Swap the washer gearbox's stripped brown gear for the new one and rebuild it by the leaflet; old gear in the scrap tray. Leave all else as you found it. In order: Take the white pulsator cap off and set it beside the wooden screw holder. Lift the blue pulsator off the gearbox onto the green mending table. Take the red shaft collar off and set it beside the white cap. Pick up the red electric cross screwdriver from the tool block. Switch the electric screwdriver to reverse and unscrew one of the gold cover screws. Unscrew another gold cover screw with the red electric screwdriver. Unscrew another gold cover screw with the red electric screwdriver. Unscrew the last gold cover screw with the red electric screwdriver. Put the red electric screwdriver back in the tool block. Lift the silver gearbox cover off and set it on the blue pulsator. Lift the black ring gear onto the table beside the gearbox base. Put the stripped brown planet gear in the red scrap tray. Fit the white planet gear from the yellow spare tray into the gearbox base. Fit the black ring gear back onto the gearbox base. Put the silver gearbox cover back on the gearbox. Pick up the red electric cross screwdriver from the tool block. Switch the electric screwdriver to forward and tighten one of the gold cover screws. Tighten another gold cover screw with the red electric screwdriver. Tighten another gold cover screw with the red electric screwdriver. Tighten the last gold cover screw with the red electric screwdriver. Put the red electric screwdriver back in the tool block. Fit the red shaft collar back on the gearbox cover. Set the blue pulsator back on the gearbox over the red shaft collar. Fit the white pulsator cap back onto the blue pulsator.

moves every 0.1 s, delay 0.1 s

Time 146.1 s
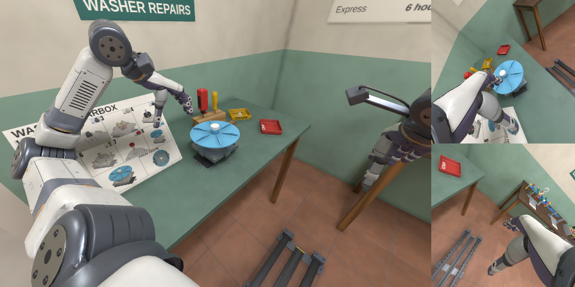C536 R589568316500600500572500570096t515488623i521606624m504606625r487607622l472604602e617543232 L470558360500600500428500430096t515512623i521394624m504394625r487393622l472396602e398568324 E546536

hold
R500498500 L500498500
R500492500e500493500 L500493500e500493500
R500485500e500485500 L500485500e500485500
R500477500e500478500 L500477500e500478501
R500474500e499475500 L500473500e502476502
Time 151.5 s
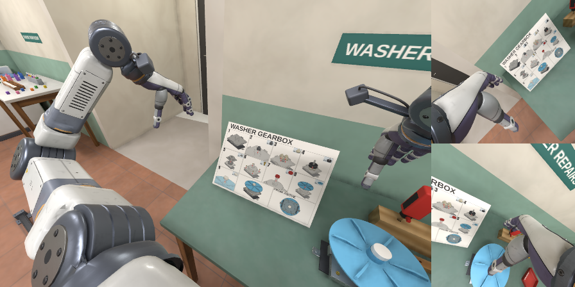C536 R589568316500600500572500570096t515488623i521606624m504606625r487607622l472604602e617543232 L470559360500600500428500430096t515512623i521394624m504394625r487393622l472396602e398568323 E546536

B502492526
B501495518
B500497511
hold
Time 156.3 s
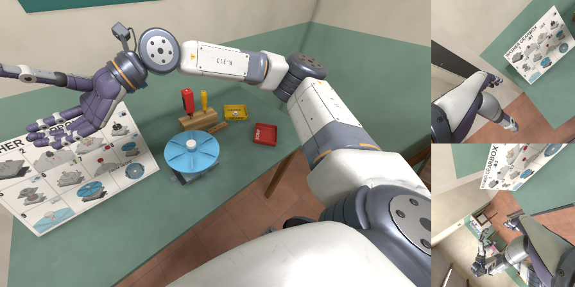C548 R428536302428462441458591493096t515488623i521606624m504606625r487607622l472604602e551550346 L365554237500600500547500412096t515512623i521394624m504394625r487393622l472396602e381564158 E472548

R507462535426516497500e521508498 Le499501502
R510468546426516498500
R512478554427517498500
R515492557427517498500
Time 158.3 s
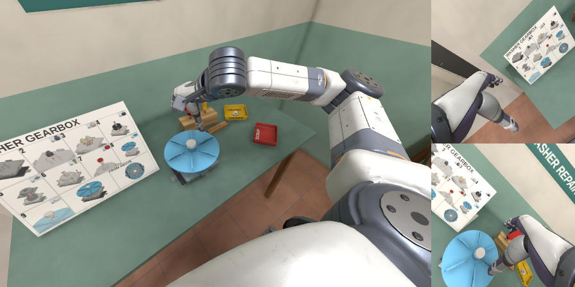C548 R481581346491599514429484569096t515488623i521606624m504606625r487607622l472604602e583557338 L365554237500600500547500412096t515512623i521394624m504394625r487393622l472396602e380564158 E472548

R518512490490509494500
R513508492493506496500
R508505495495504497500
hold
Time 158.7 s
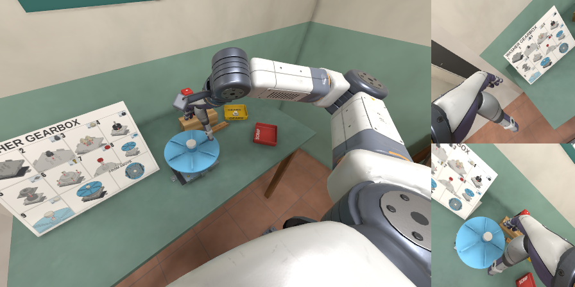C548 R488586342499600501437499578096t515488623i521606624m504606625r487607622l472604602e584557338 L365554237500600500547500412096t515512623i521394624m504394625r487393622l472396602e381564158 E472548

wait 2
R500500500
hold
Rr500499500
Ri501500500m501500500r500482501l500495503
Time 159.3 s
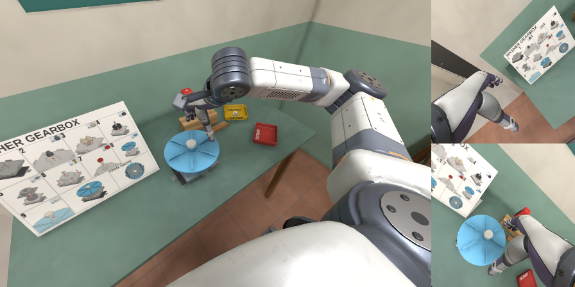C548 R489586341500600500438500578096t515488623i521606624m504606625r487607622l472604602e584557338 L365554237500600500547500412096t515512623i521394624m504394625r487393622l472396602e381564158 E472548

Ri502500500r501452490l503467506
Rm502500500r502437461l507440489
Ri502500500r502455449l507442460
Rr501481459l502469454
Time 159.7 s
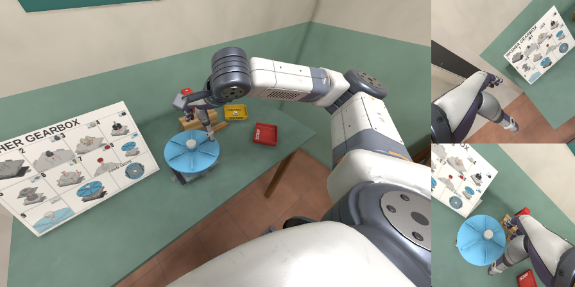C548 R489586341500600500438500578096t515488623i523605624m505606625r488558611l476570608e584557338 L365554237500600500547500412096t515512623i521394624m504394625r487393622l472396602e381564158 E472548

Rl501494469
Rr501500496l501501491
Rr501500498l501500498
R500496500r501500498l501500498
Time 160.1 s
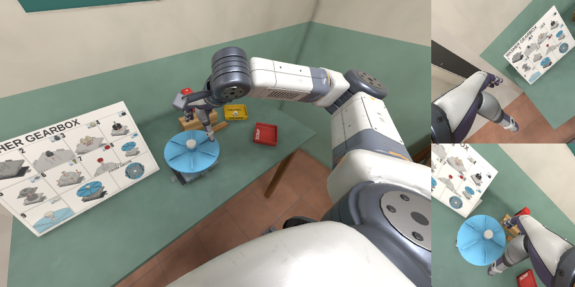C548 R489586341500600500438500578096t515488623i524605624m506606625r490540570l478539562e584557338 L365554237500600500547500412096t515512623i521394624m504394625r487393622l472396602e381564158 E472548

R499494500t500504501i500494501m500495500r500500496
R494499504t500512501i500485501m500488500l500500498
R487509509t500511501i500486501m500488500
R481526515t500513500i500489500m500488500
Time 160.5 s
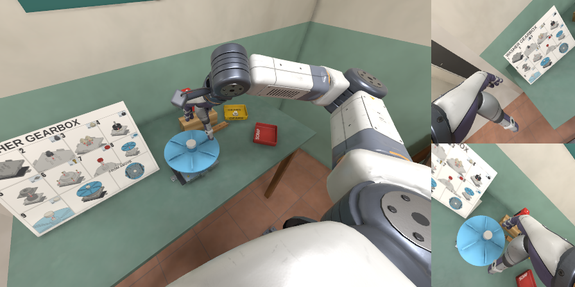C548 R488585342500600500438500578092t515492624i524598626m506601625r490540567l479539560e583557338 L365554237500600500547500412096t515512623i521394624m504394625r487393622l472396602e380564158 E472548

R478539518t500512500i500489500m500488500e486516505
R480541516t500513500i500490500m500488500
R484534512501500501500t500506500i500498500m500498500
R491520507t501521498i499491499m500491499r500501498l500501498
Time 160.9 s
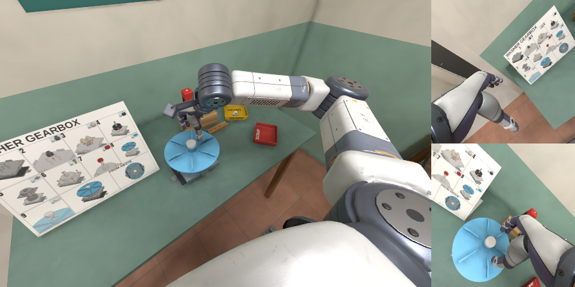C548 R480597348501600499438501578061t515508624i524583626m506585625r490540566l479539560e578562340 L366554237500600500547500412096t515512623i521394624m504394625r487393622l472396602e381564157 E472548

Rt500504500i500497500m500497500r500501500l500501500
Rt501519497i499488499m500488498r500501498l500501498
Rt499492500i500503500m500501500r500500501l500500501
Rt499492501
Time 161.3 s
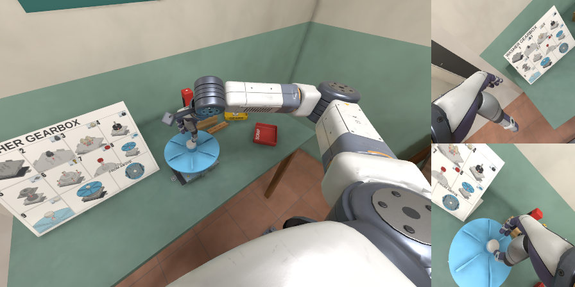C548 R478602350500600500438500578042t516521624i523576625m506579625r490541565l479540559e576565340 L365554237500600500547500412096t515512623i521394624m504394625r487393622l472396602e381564158 E472548

hold
hold
hold
hold
R500507500
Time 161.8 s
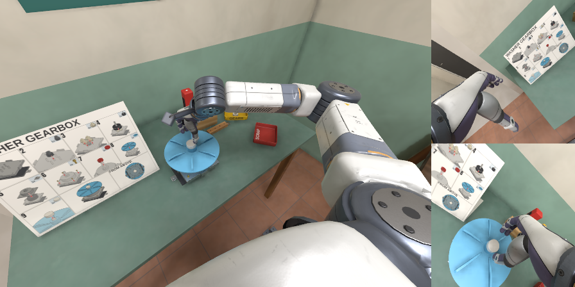C548 R478602350500600500438499578052t515513625i523580625m506581625r490540566l478539560e576565340 L365554237500600500547500412096t515512623i521394624m504394625r487393622l472396602e381564158 E472548

R500514500
R500520500
R500519500t500506499i500495500m500496500
R500519500
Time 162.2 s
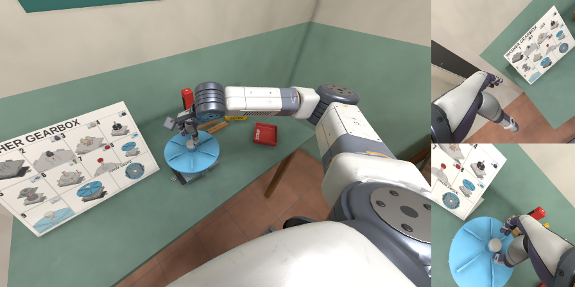C548 R478606350500600500438499578052t514513625i523580625m506581625r490540566l478539560e577567340 L365554237500600500547500412096t515512623i521394624m504394625r487393622l472396602e381564158 E472548

R500517500t500506500m500496500
R500511500t500504500i500495500m500496500
Rt500503500m500496500
R500501500t500504500i500496500m500496500
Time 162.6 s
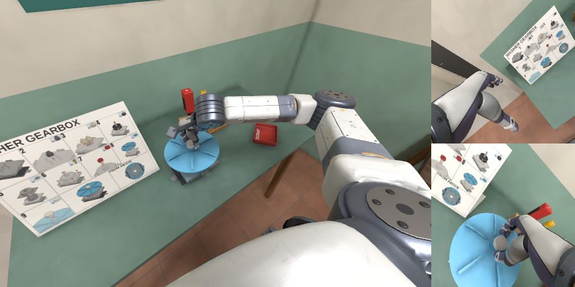C548 R478613350500600500438500578041t515520624i523575625m506576625r490540566l478539560e577570339 L365554237500600500547500412096t515512623i521394624m504394625r487393622l472396602e381564158 E472548

Ri500496500m500496500
Rt500503500i500496500m500496500
Rt500498500i500496500m500496500
Ri501500500m500496500
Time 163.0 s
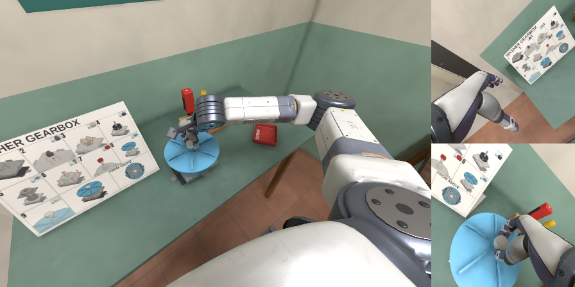C548 R478613350500600500438499578033t515522624i523570625m506571625r490540566l478539560e577570339 L365554237500600500547500412096t515512623i521394624m504394625r487393622l472396602e381564158 E472548

Ri500501500m500496500
Rm500496500
Rt501516497i499492498m500495498r500500499l501500499
Rt503527493i499486497m500490496r500500497l501500497
R500500499t502521495i499490498m500492497
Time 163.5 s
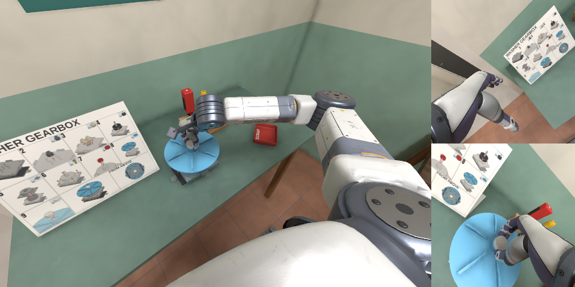C548 R478613350500600500438499578030t515523624i523567625m506567625r490540565l479539559e577570339 L365554237500600500547500412096t515512623i521394624m504394625r487393622l472396602e381564158 E472548

Rt502523493i499489497m500489496r500500497
Rt503527491i498486496m499487495r500500497l500500498
Rt503529490i498485495m499486494l500500498
Rt504530490i498483495m499484494r500500497l500500498
Rr500500497l501501498
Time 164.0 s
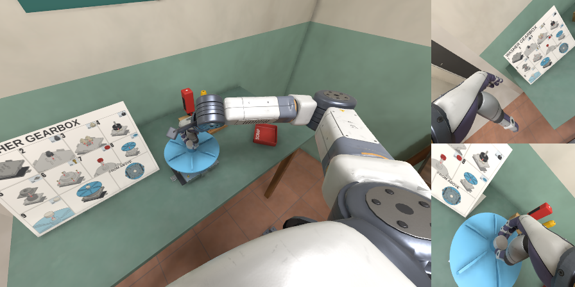C548 R478613349499600500438499578028t514524624i524567625m505567625r490540561l479540555e577570339 L365554237500600500547500412096t515512623i521394624m504394625r487393622l472396602e381564158 E472548

R500498500l501501498
R500497500t504531489m500485494r500501497l500501498
R500495500
R500495500
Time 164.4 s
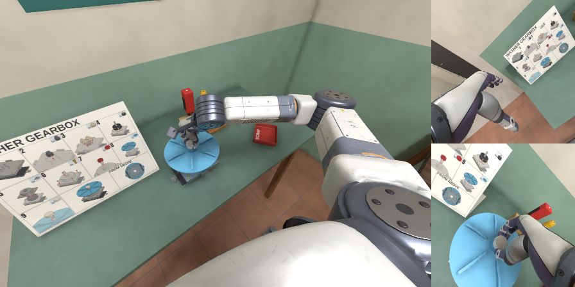C548 R478613349500600500438499578027t515524624i525567625m505566625r491541558l479541553e577570339 L365554237500600500547500412096t515512623i521394624m504394625r487393622l472396602e381564157 E472548

Ri497484495m500486494r499501499l500501499
Rt504535487i497482494m500484493
Rt504539484i496479493m500482492r499501499l500501499
Rt505543481i496477492m500480491r500502499
hold
R500496500i498477491
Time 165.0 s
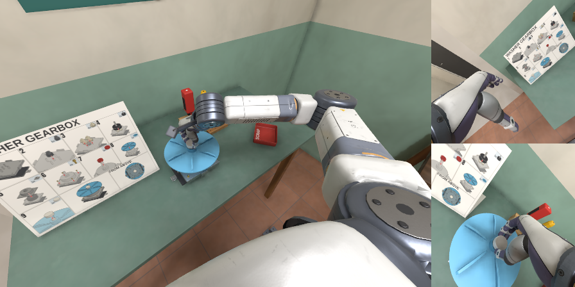C548 R478612349500600500438500578027t515524624i523567626m506566625r490543556l478542551e577570339 L365554237500600500547500412096t515512623i521394624m504394625r487393622l472396602e381564157 E472548

R500493500
R499490499
R499487499
R500490498t505540483i495480492m498481491
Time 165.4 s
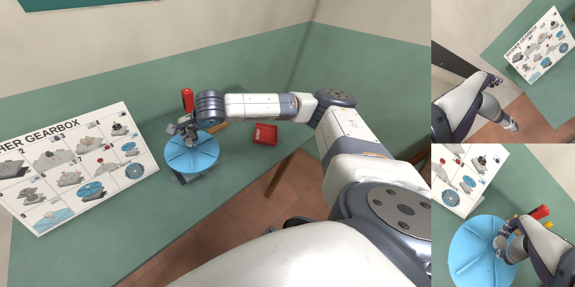C548 R478609350499600500438499578027t514524624i526566625m507566625r490543556l478542551e577569339 L365554237500600500547500412096t515512623i521394624m504394625r487393622l472396602e381564157 E472548

R501492500t504533488i496484494m498485493l500500499e500493501
R500495501t505531489i496484495m499486494
hold
R500499500
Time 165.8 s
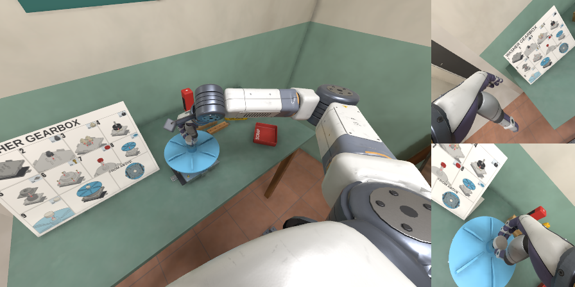C548 R478607350499600500438499578027t515524624i524567625m506566625r490543556l478542550e577567340 L365554237500600500547500412096t515512623i521394624m504394625r487393622l472396602e381564157 E472548

hold
hold
R509499510500502500500t501528491i498485495m499488495
R518498521500505500500t500522493i499488496m499491496
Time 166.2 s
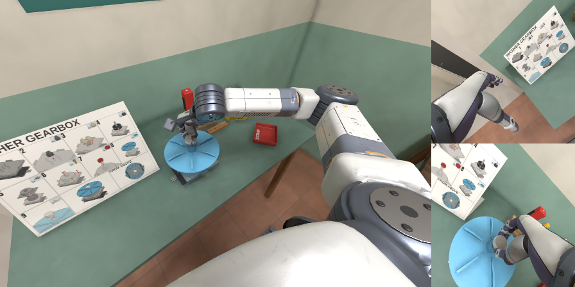C548 R478606350500600500438499578027t517524624i523567626m507566625r490543556l478542550e577566340 L365554237500600500547500412096t515512623i521394624m504394625r487393622l472396602e381564158 E472548

R529500533500509500500t499518495i499490497m499493497
R535504539500511500500t500515496i499491498m500494498
R539508544500512500500t500513497i499492498m500494498l500500501
R538512544500513500500t501512497m500495498e524496488
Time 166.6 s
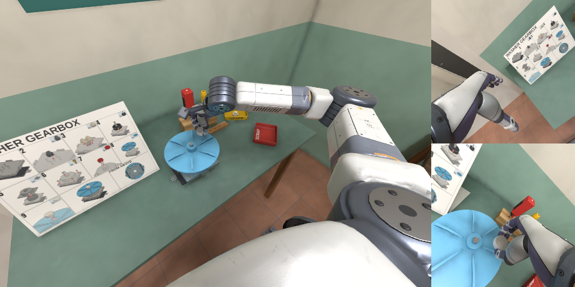C548 R489607363500600500448500585029t515524624i524567625m506567625r490543556l478542550e584566337 L365554237500600500547500412096t515512623i521394624m504394625r487393622l472396602e381564158 E472548

R537517543500512500500t501511498i499493498
R535522542500512500500t501510498
R534530539500511500500i499494499m500496499l501500500
R532535537500510500500t501511498
